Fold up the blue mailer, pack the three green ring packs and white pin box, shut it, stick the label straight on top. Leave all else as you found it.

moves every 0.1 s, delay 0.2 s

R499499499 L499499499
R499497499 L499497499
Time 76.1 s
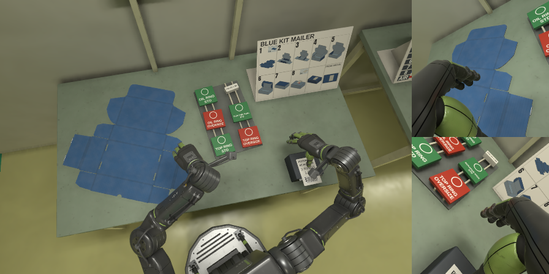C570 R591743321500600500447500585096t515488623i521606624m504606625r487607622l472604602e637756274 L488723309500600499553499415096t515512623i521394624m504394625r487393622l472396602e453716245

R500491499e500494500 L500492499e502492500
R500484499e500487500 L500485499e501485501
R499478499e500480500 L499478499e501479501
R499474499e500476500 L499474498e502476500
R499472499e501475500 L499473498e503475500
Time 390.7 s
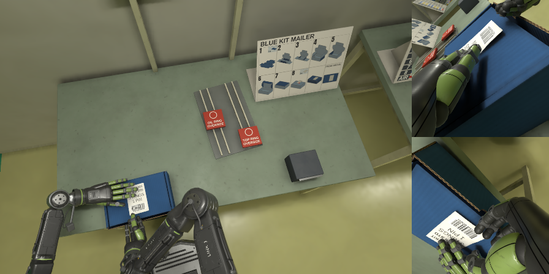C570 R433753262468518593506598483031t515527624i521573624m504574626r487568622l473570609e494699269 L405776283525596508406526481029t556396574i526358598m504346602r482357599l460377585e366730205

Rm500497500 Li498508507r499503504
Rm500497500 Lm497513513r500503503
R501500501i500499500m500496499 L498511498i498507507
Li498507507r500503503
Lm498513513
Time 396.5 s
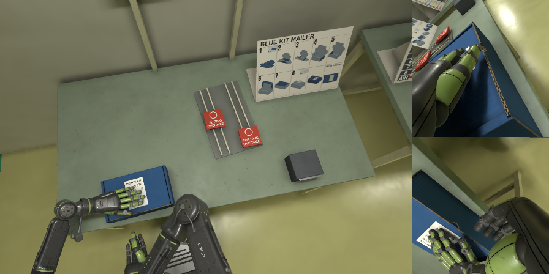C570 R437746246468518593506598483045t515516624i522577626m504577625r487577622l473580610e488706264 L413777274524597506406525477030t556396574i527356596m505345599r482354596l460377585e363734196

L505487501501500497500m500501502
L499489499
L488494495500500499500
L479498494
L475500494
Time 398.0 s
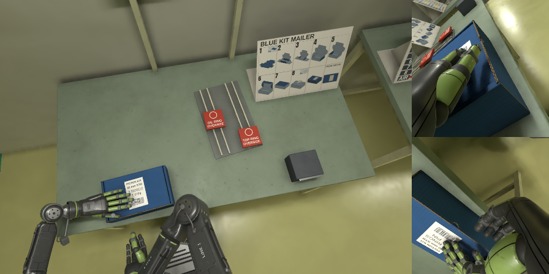C570 R437746246468518593506598483045t515516624i522577626m504577625r487577622l473580610e488706264 L403774272526596507406527477029t556396574i527357597m504347602r482355598l460377585e359732193

L495498528
L494499530
L494501523500500501500
L495506510500500503500
L496510500500500504500
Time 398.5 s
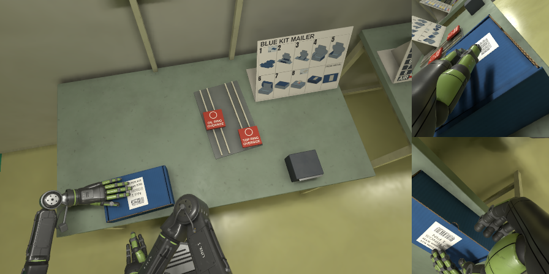C570 R437746246468518593506598483045t515516624i522577626m504577625r487577622l473580610e488706264 L401773285528596506407528478029t556396574i527357597m504347602r482355598l460377585e364728206

L497511497500500504500
L498508498499500503500
hold
L500504499
hold
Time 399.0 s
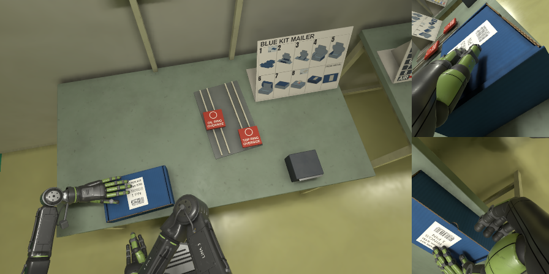C570 R437746246468518593506598483045t515516624i522577626m504577625r487577622l473580610e488706264 L399777285524597506406525478031t556396574i527355595m504344598r482353595l460377585e365728207

Li500502502m500504505r500503503
Li500502503m500505506r500503504
hold
R501499499 Li500503504m500506507r500504505
R502498498 Lm500506508r500503504
Lm500507508r500504504
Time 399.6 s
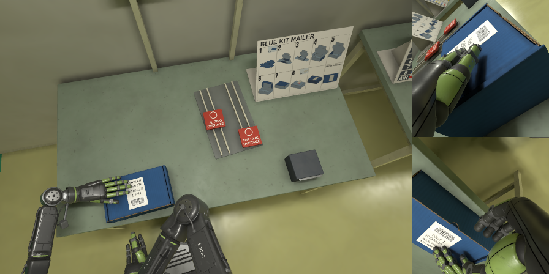C570 R437746246468518593506598483045t515516624i522577626m504577625r487577622l473580610e488706264 L399777285525597506406526478031t556396574i527355596m504344599r482354596l460377585e365728207

R501499499 Li499503503m500506507r500504504
Lm500505506
L500503498i499502501m500506507
L502498498499500502500i500502502m500506506
L504493499499500500500i500502502
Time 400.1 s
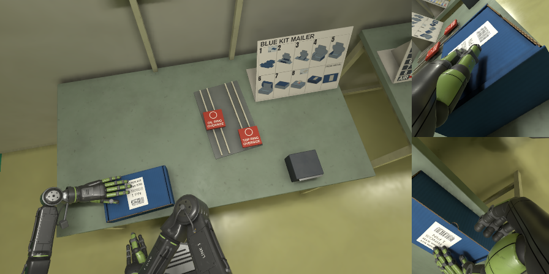C570 R437746245468518593506598483045t515516624i522577626m504577625r487577622l473580610e488706264 L399777285525597507406526478030t556396574i527357597m504345600r482355597l460377585e365728207

L505488500500500499500i500500501m500506506
L503484499500500498500i500499499r500499499
L493480495m500498499r500498498
L482476492i500499499m500496495r500498498e484490493
L476475490
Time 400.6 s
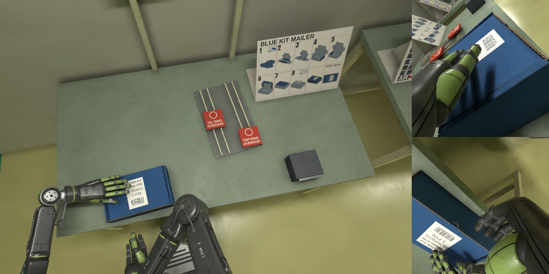C570 R437746246468518593506598483045t515516624i522577626m504577625r487577622l473580610e488706264 L399770284528596506407528478027t556396574i527358598m504351607r482356599l460377585e363727206

L477477490500500500500m500500499
L486485494m500501500
L497494498500500500500m500496495
hold
hold
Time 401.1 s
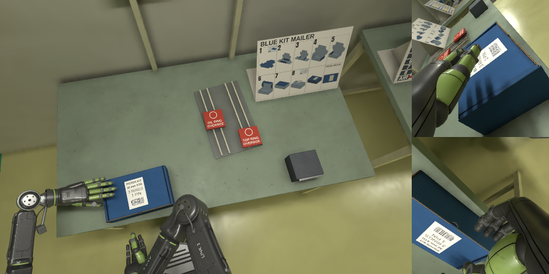C570 R437746245468518593506598483045t515516624i522577626m504577625r487577622l473580610e488706264 L389761281528596507407528478026t556396574i527357597m504352608r482355598l460377585e356724202

R508487519499497501500t500495500i499505499m500506500r500506500l500506500 L493489480501492497500
R514475539499495501500t500483500i499517499m500518500r500516500l500516497 L485477461503483495500m500501500
R517469546499494501500t500476500i500527499m500527500r500525501l500522493 L483470453504479494500
R517469545499494501500t500469494i500534492m501529495r501529494l500522489 L486467456504478493500m500496495
R517469546499495501500t500471489i500534481m501534484r500537482l497529478 L487460467504476493500m500494493
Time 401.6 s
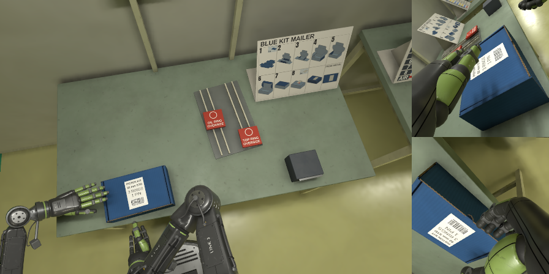C570 R441738259462520591506598481079t515501625i521595626m503595626r487594623l472596606e503695272 L384754269531594516415535461026t556396574i527357597m504352609r482355598l460377585e348725181

R517469547498495501500t500473483m500523486r500527483 L490453480505475493500e482475447
R516470548498494501500t499483488 L493449492507475493500
R517470548499494501500t500492493m500506495l499504495 L495447500507475494500m500501500
R517470546499494501500t500498497 L496446503507475495500
R516470546499494501500 L497446504508475495500m500497496e491474484
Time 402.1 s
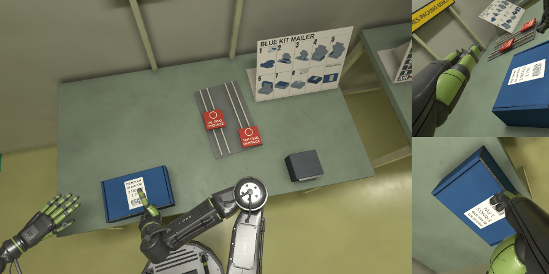C570 R449722284453522585507597479096t515465608i521629607m504628610r487631605l469624584e536677272 L378729261528587540446549432027t556396574i527357597m504350606r482355598l460377585e338712154

R517469546499495501500 L498446504508475495500e499495494
R516472542499495501500 L498450504507477494500m500494493e505513506
R510482527 L498468503505485496500e504513508
L499488501
R501499500 Lm500501500
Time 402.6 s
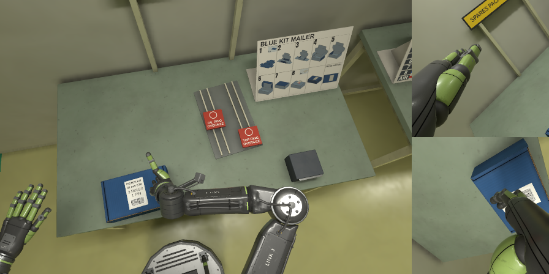C570 R456708305445523580507597477096t515464607i521629607m504630608r487631605l469625583e552669265 L376704264515579559480561423028t556396574i527357597m504349605r482355598l460377585e337709152

hold
Lm500501500
Lm500494493
R501500499 L501499499500499500500
R501500498 L501500499m500494493
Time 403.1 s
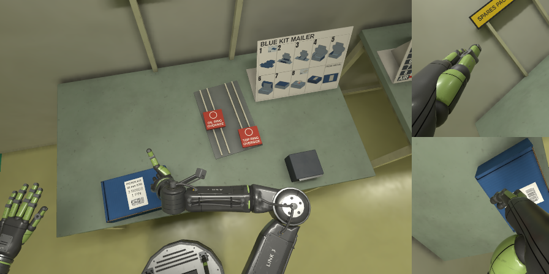C570 R456708306445523580507597477096t515464607i521629607m504630608r487631605l469625583e552669265 L376703264515579560481562424026t556396574i527357597m504352609r482355598l460377585e337709152

hold
Lm500501500
L501499498
Lm500501500
Lm500495493
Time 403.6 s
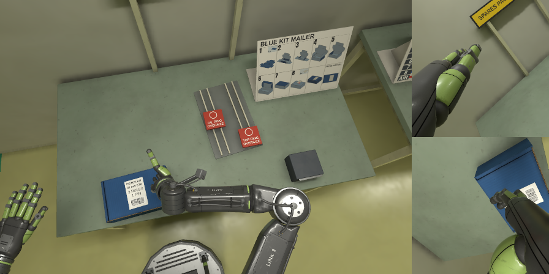C570 R456708305445523580507597477096t515464607i521629607m504630608r487631605l469625583e552670265 L376704264514579560482561423026t556396574i527357597m504352608r482355598l460377585e338710152

hold
hold
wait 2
Lm500501500
Lm500497496
hold
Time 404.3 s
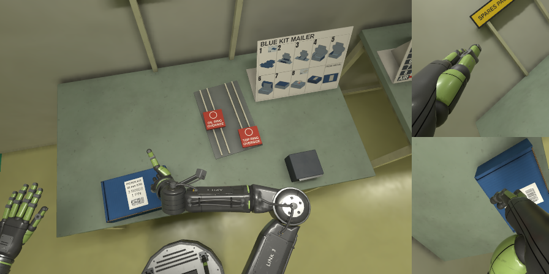C570 R456708305445523580507597477096t515464607i521629607m504630608r487631605l469625583e552670265 L376704264514579560482561423027t556396574i527357597m504350606r482355598l460377585e338710152

hold
hold
hold
hold
hold
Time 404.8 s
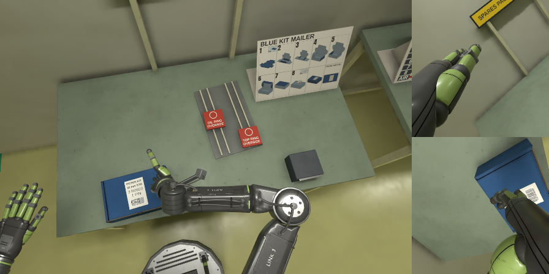C570 R456708305445523580507597477096t515464607i521629607m504630608r487631605l469625583e552670265 L376704264514579560482561423027t556396574i527357597m504350606r482355598l460377585e338710152

done
